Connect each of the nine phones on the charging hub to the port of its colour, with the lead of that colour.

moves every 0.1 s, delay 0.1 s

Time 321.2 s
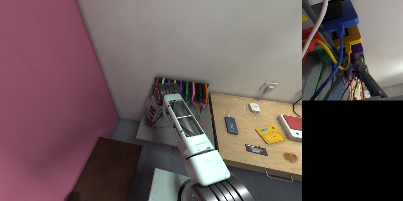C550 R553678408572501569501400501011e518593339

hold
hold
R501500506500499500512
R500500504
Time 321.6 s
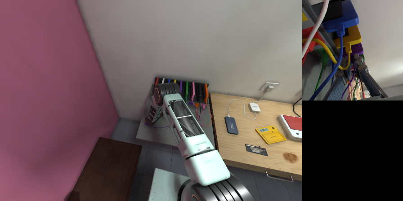C550 R554678408572501570500400502011e518593339

R501500501
R499499495500500500500
R493498492
R487495489
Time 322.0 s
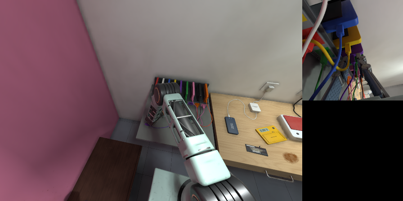C550 R553678407572501570500400501023e518593338

R486486484
R488475481500500501500e498472498
R490466482498498504500
R492462485496496507500
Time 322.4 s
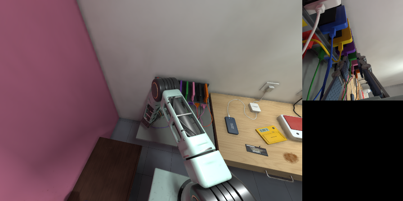C550 R547670400571503571502400502023e516585337

R489466485495493510500
R485476484494492513500
R481485482493492514500
R480490481493492514500
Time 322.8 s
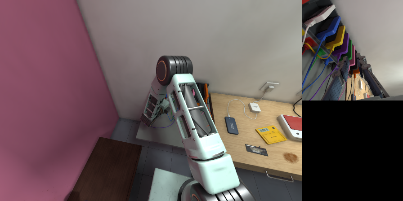C550 R540656392559524578521403514023e521555331

R479494483493491514500
R479497483493491514500
R480497483493491513500
R480497483493491513500
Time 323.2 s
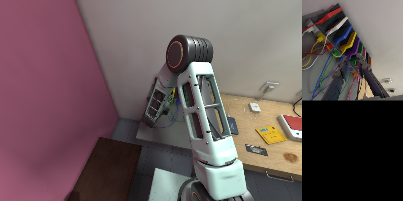C550 R531654384540543581537412528023e528540324

R479498482493491514500
R479498482493491514500
R480499483493491514500
R480502484493491514500
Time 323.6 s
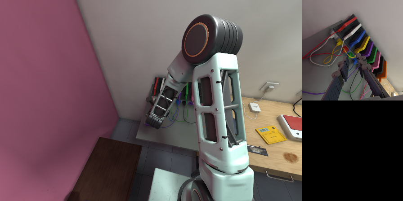C550 R521653376518557580550425542023e536530316

R480506485492491514500
R481508485492490514500
R483511486493490514500
R484515487493491514500e535508505
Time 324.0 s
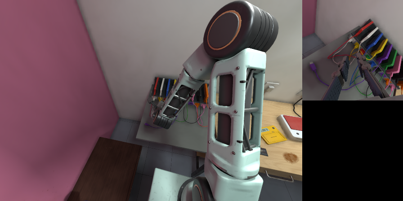C550 R514656370497567575557440556023e543526313

R486516489493492512500e551519510
R489517490493493510500e574536513
R490516491494493511500e594556509
R489516493494492513500e602575498
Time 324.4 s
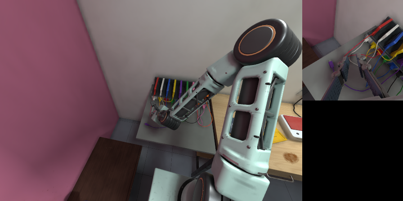C550 R507663364475572565559458569023e575541318

R488518493494491515500e593584487
R488519493494490515500e573580478
R488522493494490515500e553570476
R490524494494491515500e537559477
